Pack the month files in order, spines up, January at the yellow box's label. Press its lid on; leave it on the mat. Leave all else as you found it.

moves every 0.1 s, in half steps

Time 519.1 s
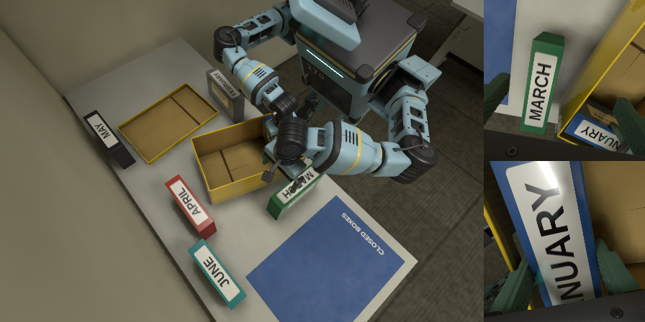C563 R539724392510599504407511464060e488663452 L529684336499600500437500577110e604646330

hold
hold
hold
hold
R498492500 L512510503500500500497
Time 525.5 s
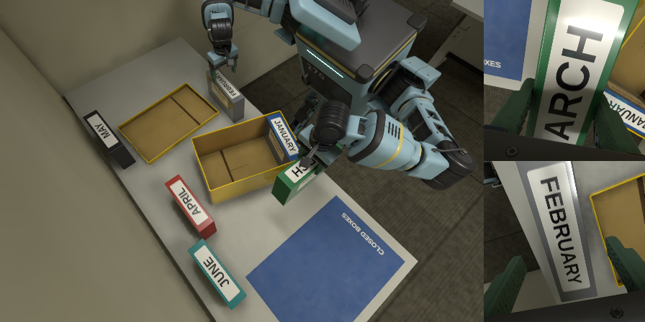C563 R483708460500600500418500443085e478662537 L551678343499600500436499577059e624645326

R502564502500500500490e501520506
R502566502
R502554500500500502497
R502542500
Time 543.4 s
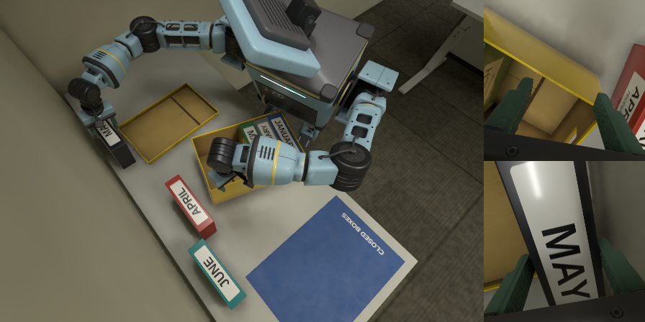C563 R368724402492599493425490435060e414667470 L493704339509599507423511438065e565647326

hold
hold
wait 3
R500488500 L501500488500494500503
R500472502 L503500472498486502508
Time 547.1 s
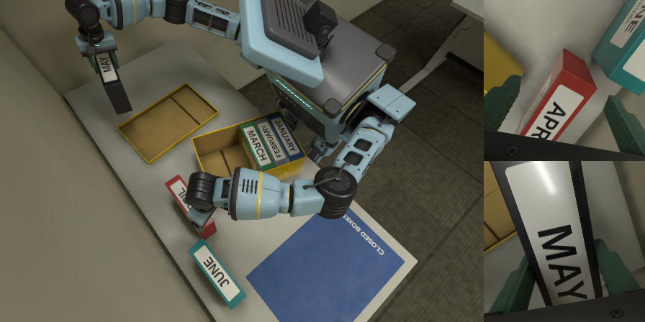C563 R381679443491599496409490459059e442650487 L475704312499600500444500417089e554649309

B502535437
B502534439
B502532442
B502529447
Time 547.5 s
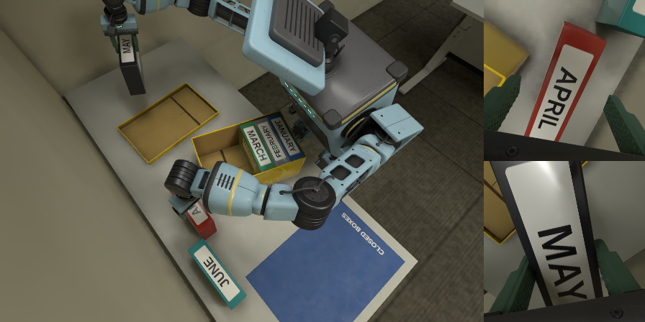C563 R395679466490599497403490477059e463650499 L463704320500600500430500429089e540649303

B502525455
B501520463
B500515472
B500510482
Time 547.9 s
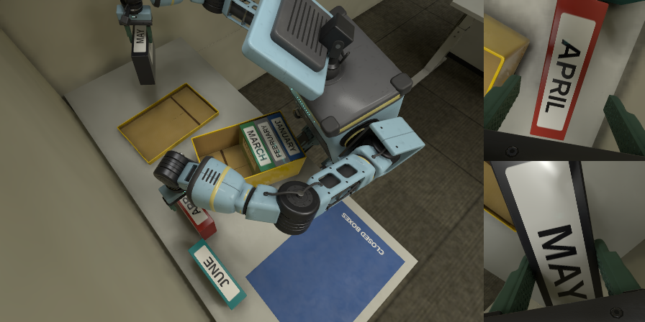C563 R405679478490599498401490487059e478650504 L457704325500600500423500437089e531649300

B500504492
hold
hold
hold
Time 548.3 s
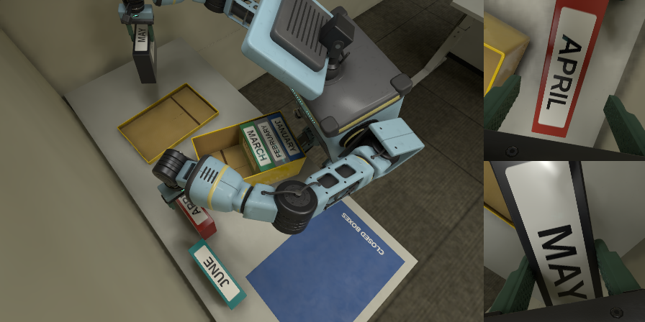C563 R405679479490600498401490488059e479650504 L457704326500600500422500437089e530649300

hold
hold
hold
hold
L500516502500500500497
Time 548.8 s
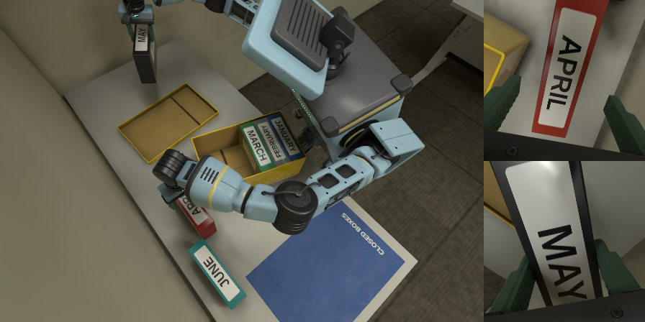C563 R405679479490600498401490488059e479650504 L457704326499600500422500437089e530649300

L498534504
L496552504500502500493
L496562504500502500488
L498562504
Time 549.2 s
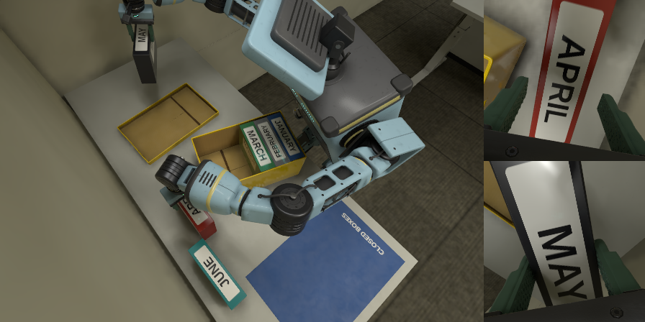C563 R405679479490600498401490488059e479650504 L456714327500600500422500438074e528654300

L500554502500500500497
L500540502
L500526500
L500512500
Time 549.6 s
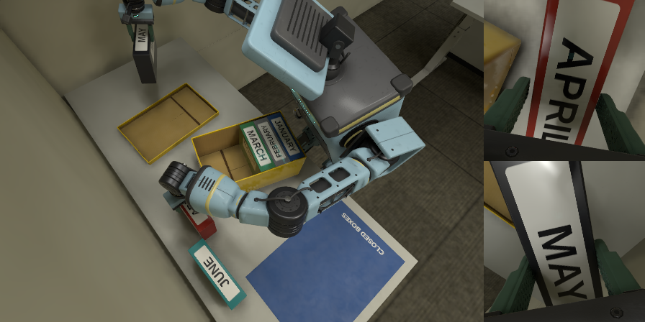C563 R405679479490600498401490488059e479650504 L456723327500600500422500438071e527659300

L502504498
hold
L500500500500500502474
hold
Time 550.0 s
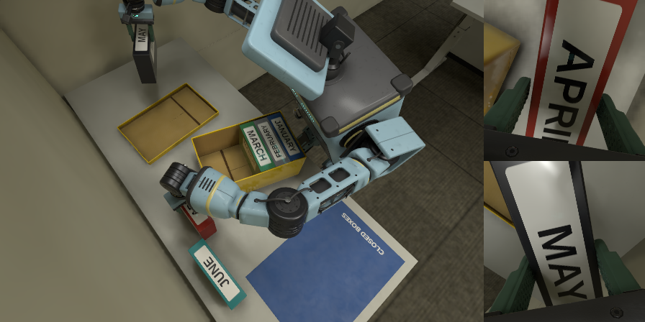C563 R405679479490600498401490488059e479650504 L456724327499600500422499438063e527659300

hold
hold
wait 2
L500484500
L500466500
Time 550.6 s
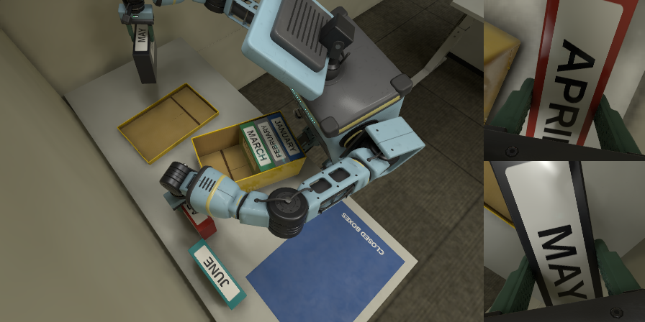C563 R405679479490600499401490488059e479650504 L456722327499600500422499438059e527659300

L500434500
L502410498
L500394498
L500394500
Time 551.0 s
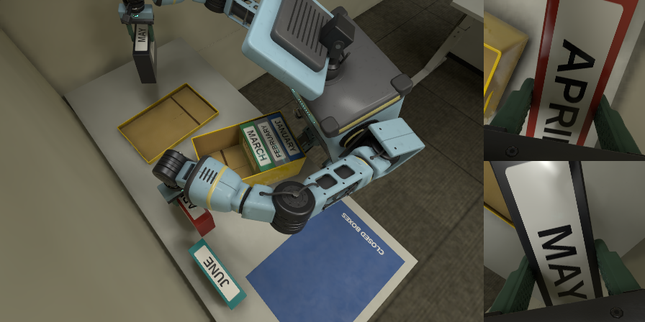C563 R405679479490600498401490488059e479650504 L456703327499600500422499438059e529651301

L500392502e506446519
L504396504e506446521
L514410517500502500500
L529430535500506500500
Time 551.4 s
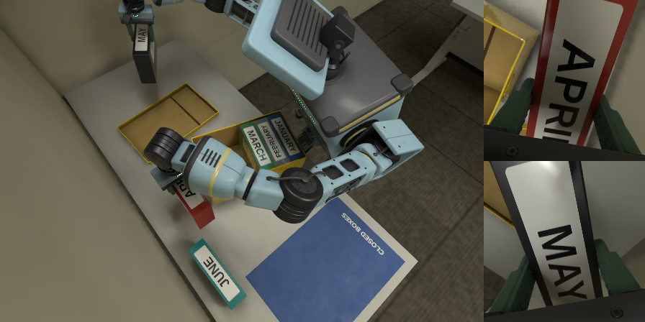C563 R405679479490600498401490488059e479650504 L458682330499600500421499439059e530640304

L547454556500510500500
L561474576502514500500
L572488591502516500500
L578494597500516500500
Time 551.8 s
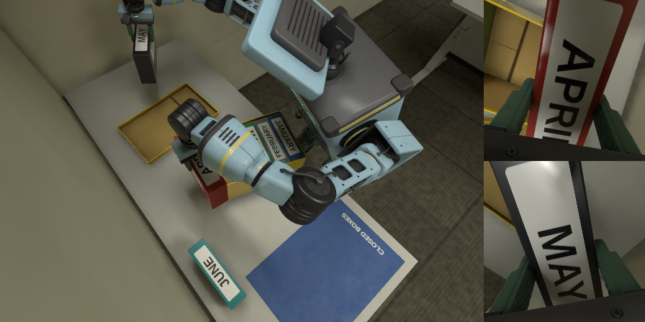C563 R405679479490600498401490488059e479650504 L472678347499600500415499448059e534634302

L581498600500516498500e509476507
L579498600502518498500e505474516
L576498595502518498500
L570498587500514500500
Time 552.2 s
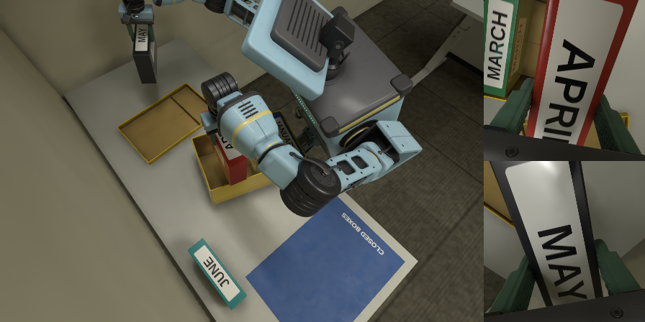C563 R405679479490600498401490488059e479650504 L489678368499600501409500459059e535629305

L552498565500510500500
L534498541500508498500
L516498520
hold
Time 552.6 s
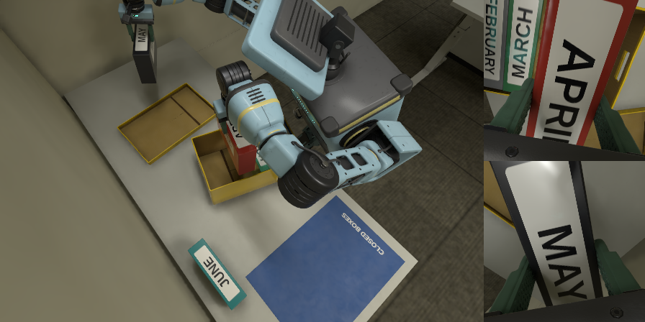C563 R405679479490600498401490488059e479650504 L496678375500600500407500463059e534627309

hold
hold
L502500500502500496500
L502506500505500492500
L502516502505500488500
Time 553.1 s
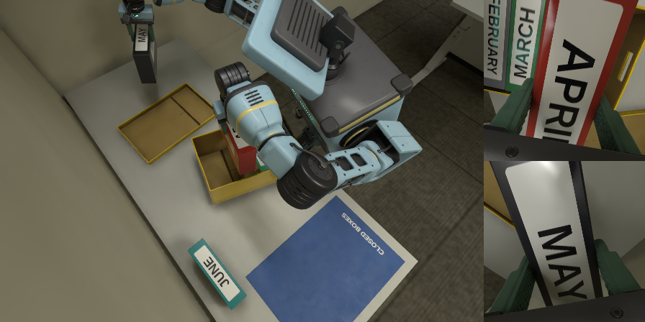C563 R405679479490600498401490488059e479650504 L496679375503600502407504464059e534629308

L504528502505500488500
L504544502505500492500
L504556500502500496500e491524493
L504570500e488528495
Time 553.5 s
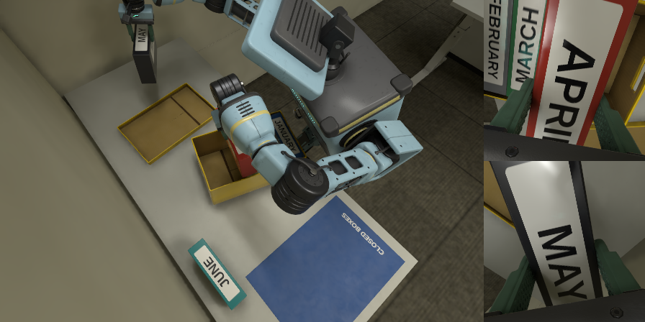C563 R405679479490600498401490488059e479650504 L496688376509599505407510464059e531634307

L506582503e486534495
L506590503e484540497
L504590500e484542499
L506582501e484540503
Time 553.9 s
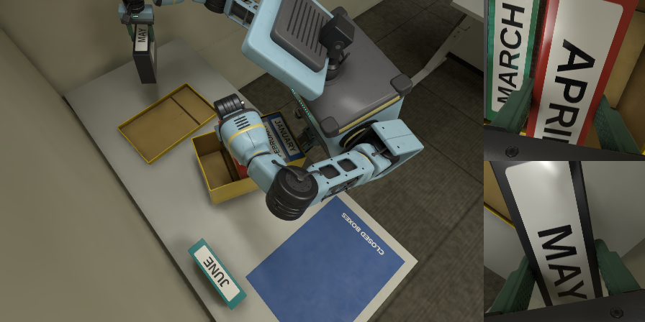C563 R405679479490600498401490488059e479650504 L497708376509599505407510464059e528643306

L506568503e488536499
L506550505e492522501
L508534503
L506516503
